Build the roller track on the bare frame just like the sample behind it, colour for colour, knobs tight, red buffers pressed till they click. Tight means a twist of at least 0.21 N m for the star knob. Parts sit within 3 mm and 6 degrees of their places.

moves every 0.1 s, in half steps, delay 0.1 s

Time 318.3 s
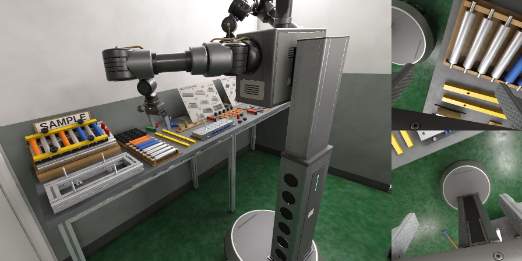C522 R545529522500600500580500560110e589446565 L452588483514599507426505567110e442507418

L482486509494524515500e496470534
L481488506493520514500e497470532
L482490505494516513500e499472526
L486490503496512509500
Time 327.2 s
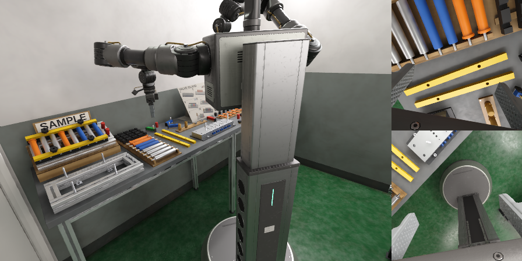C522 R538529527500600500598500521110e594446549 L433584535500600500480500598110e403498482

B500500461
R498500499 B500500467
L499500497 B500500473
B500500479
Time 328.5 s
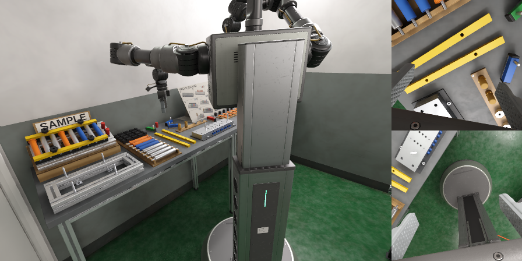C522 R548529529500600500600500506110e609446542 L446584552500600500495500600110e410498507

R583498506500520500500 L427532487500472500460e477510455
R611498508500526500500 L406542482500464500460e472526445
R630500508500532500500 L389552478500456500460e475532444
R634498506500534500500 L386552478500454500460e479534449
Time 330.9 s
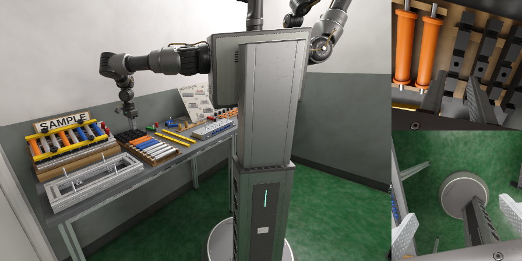C522 R626529534499600500582501443110e671430496 L393609542500600500430500571029e403510489

hold
hold
hold
R503500499 L502498501
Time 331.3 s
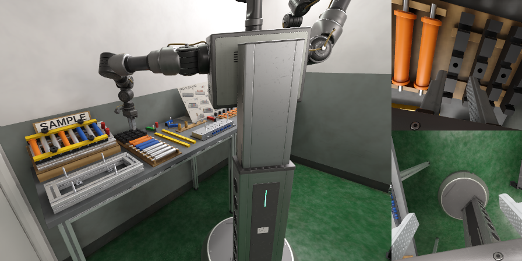C522 R625529534500600500582500443110e671430496 L393609542500600500430500571029e403510489

L502498501
hold
hold
L502504501
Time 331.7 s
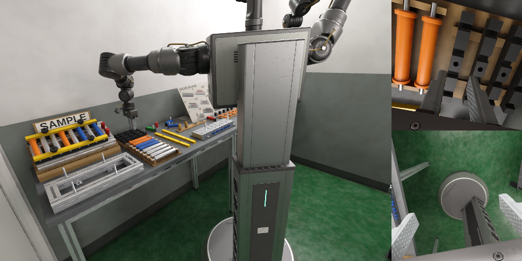C522 R625529534500600500582500443110e671430496 L393609542500600500430500571029e403510490

L501522498
L499544497498502499500
R500500500 L499564494
L499570497
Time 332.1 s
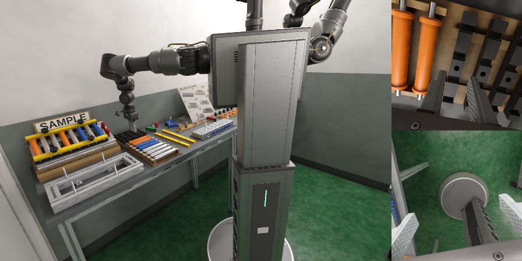C522 R626529534500600500582500443110e671430496 L393615542500600500430500572029e403511491

L499560497
L501542498
L501520498
L500506500
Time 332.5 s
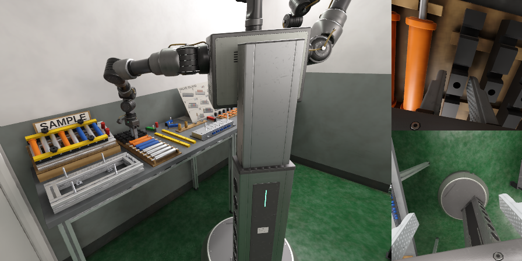C522 R625529534500600500582500443110e671430496 L393626541501600499430501572029e405516495

hold
L500500500500500500486
hold
hold
hold
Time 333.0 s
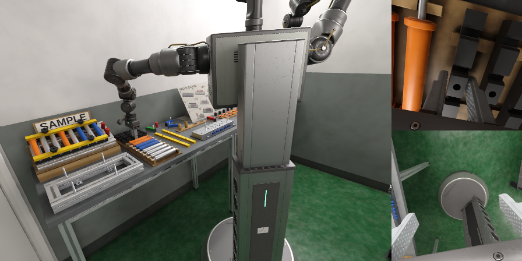C522 R626529534500600500582500443110e671430496 L393626542500600499430501572020e405517496

hold
L500500500500500500495
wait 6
L500480500
L501454498
L506418492
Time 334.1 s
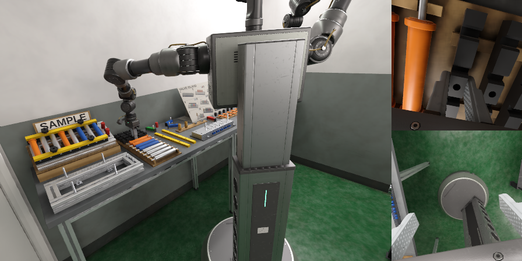C522 R625529534500600500582500443110e671430496 L393625542500600499430501572020e405516495

L516394480
L535392456
L550410430
L552448402
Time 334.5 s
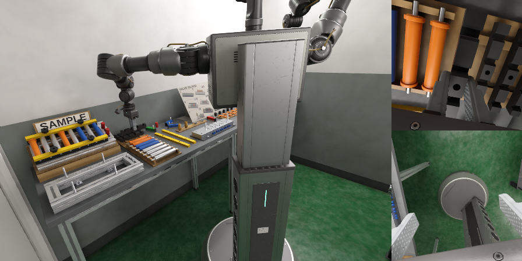C522 R626529534500600500582500443110e671430496 L396607538500600500430500572020e401510484

L540480384
L512498373
L484500371
L457502374e514498376
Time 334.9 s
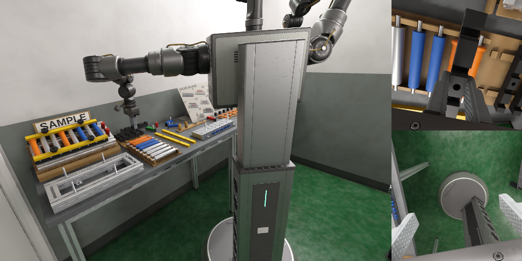C522 R626529534500600500582500443110e671430496 L404600516500600500430500572020e399512460

L442500379e519472390
Re501498503 L430498382e523448409
L429498391e523450424
L431498402e522468440
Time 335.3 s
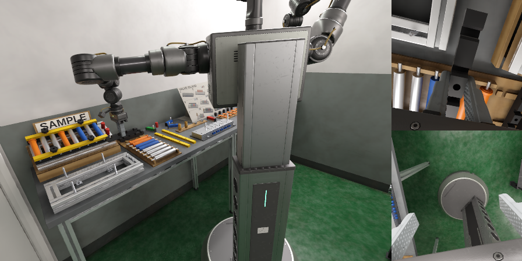C522 R625529534500600500582500443110e671430497 L393600492501600500430501572020e403508437

L440498413
L452500429
L462502443
L474504460
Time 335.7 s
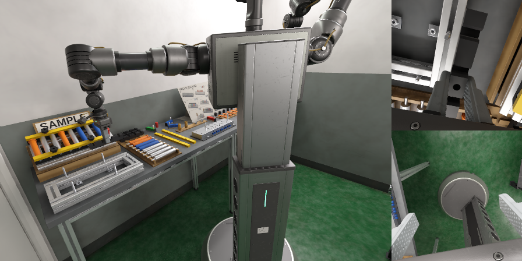C522 R626529534500600500582500443110e672430496 L381600474501600500430501572020e407503427

L484508474
L492514487
L496516495
L500510500
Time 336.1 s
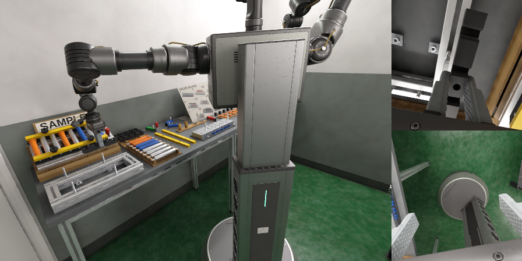C522 R626529534500600500582500443110e672430496 L377601468501600499430501572020e408502425

hold
L502500501
hold
hold
L502500494
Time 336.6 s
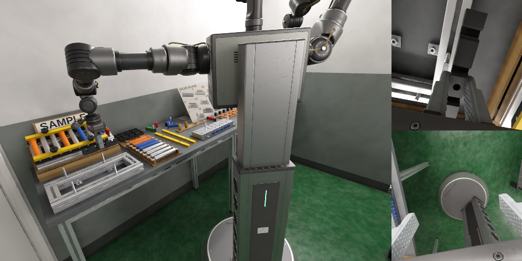C522 R626529534500600500582500443110e671430496 L377603468501600499430501572020e408503425

L504504491
L507506486
L507508486502500501500
L506508485
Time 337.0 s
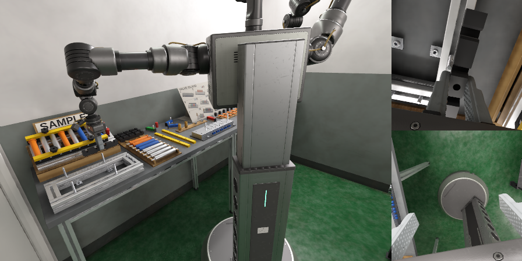C522 R625529534500600500582500443110e671430496 L378604466500600499430501572020e408503424

L505510486
L504512491
L504514493e502508494
L502516497e499510502
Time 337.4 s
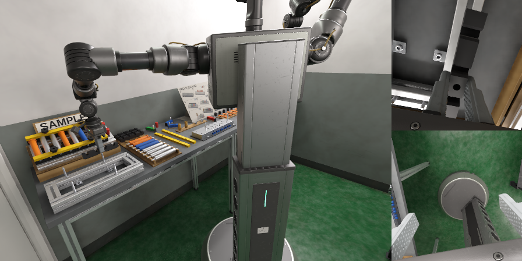C522 R626529534500600500582500443110e671430496 L379606463500600500430500572020e409503422

L501520498e498510503
L500530500e494512513
L500536500e494516513
L499540502e493520514
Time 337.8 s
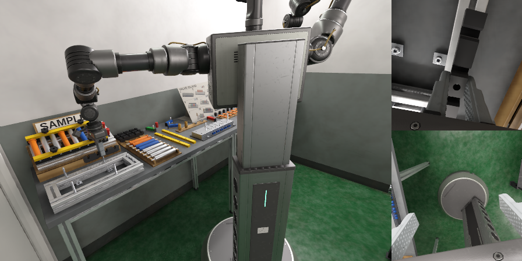C522 R626529534500600500582500443110e671430496 L379611463500600500430500572020e409505423

L500540500
L500534500
L501526498
hold
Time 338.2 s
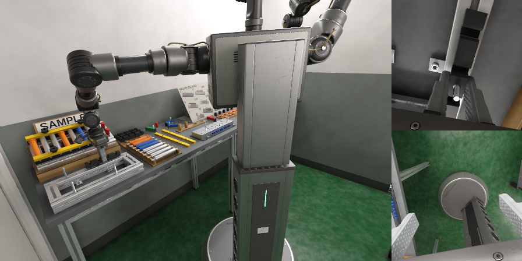C522 R625529534500600500582500443110e672430496 L379619463500600500430500572020e407509426

hold
L500502500
hold
hold
L500500500
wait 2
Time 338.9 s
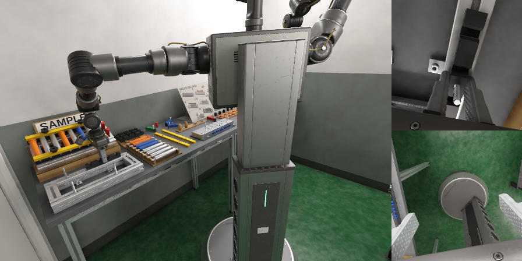C522 R626529534500600500582500443110e671430496 L379620463500600500430500572020e407509427

hold
L500500500500500500510
hold
hold
hold
